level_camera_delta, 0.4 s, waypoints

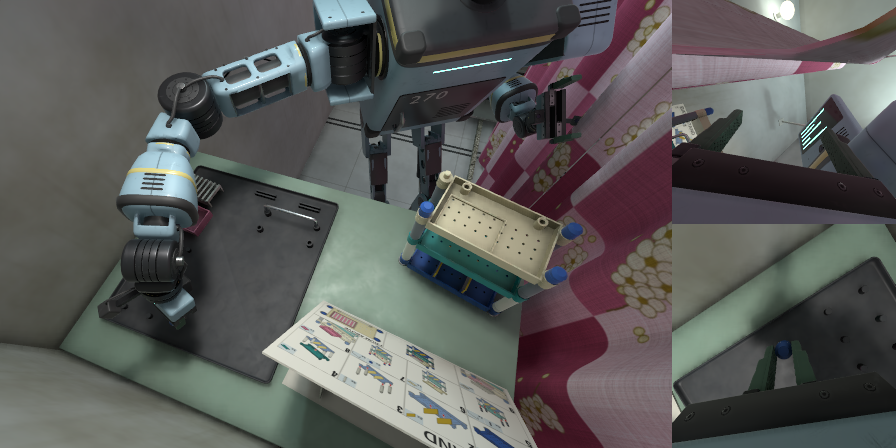R -362 667 128, -23 94 -26, -78 -2 62, 22. L 505 518 545, -12 -80 -58, -8 -58 81, 110. Base. Camera 741, -3 89 46, 100 3 0

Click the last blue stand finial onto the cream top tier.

R632444553501498498478 L500500500 B500500500
